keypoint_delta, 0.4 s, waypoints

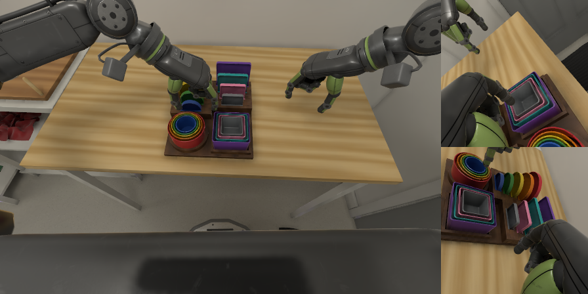R 202 343 317, -1 100 -2, -84 0 54, 44, tips 15 6 124, 15 87 126, 6 44 74, -10 40 66, -21 39 60. L -58 350 307, 2 100 -1, -100 2 4, 47, tips 15 -4 124, 15 -89 126, 6 -43 74, -10 -40 66, -22 -39 59. Base. Head -1 61. Camera 506, 0 87 49, 100 0 0

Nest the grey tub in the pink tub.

R501500501495499503503499498t500500500i500500500m500500500l500500500 L490494501504499500495499500t500500500i500500500m500500500r500500500l501500499 B500500500 E501500
